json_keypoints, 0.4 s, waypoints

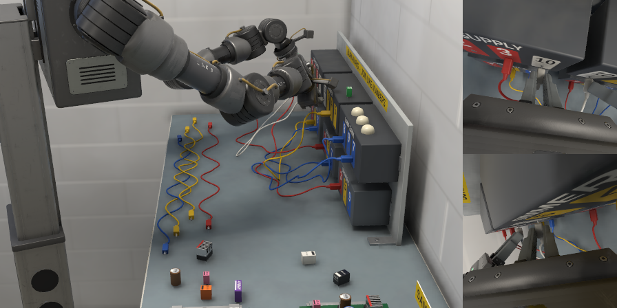R 711 151 187, 61 52 -60, -22 -62 -76, 13. L 742 252 190, 53 -19 -83, -33 -94 1, 13. Base. Camera -142 -1441 813, 31 86 -41, 94 -35 -2
{"right": {"points": [637.2, 88.4, 258.9, 714.1, 160.6, 199.5, 706.9, 140.4, 174.7]}, "left": {"points": [678.4, 275.2, 289.4, 736.7, 236.7, 190.5, 747.5, 267.7, 190.2]}, "base": [0.0, 0.0, 0.000]}

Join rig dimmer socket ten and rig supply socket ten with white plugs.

{"right": {"points": [650.0, 80.3, 265.2, 724.4, 149.0, 199.9, 719.9, 136.5, 184.7]}, "left": {"points": [690.0, 269.6, 295.9, 749.9, 237.3, 196.5, 756.5, 256.2, 196.4]}, "base": [-0.6, 0.0, 0.002]}
